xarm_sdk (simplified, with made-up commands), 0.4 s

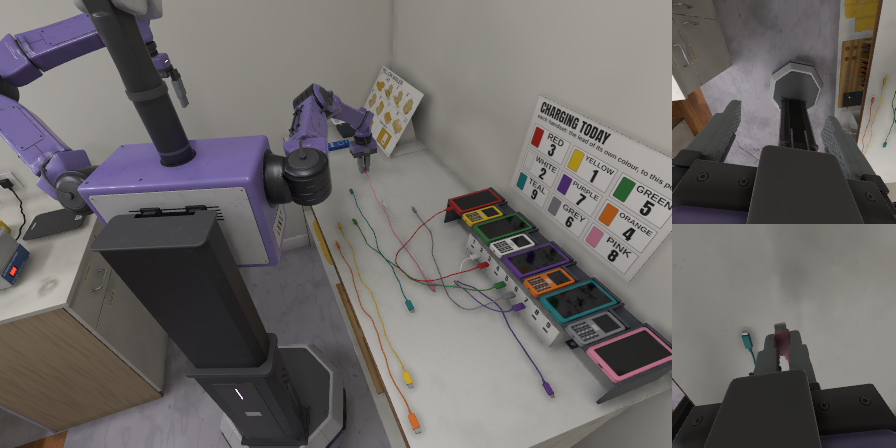R 616 -380 80, 1 0 -100, 31 -95 0, 15. L 388 173 488, 0 0 -100, 0 -100 0, 94. Base. Camera -519 -354 828, 73 7 -67, 2 -100 -9
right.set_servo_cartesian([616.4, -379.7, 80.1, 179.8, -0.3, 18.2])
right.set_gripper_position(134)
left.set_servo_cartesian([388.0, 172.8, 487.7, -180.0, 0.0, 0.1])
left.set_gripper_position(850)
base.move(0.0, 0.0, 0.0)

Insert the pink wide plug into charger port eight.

right.set_servo_cartesian([545.8, -417.3, 143.8, 179.9, 0.1, 12.6])
right.set_gripper_position(0)
left.set_servo_cartesian([387.6, 172.6, 487.8, -180.0, 0.0, 0.1])
base.move(0.1, 0.0, 0.0)
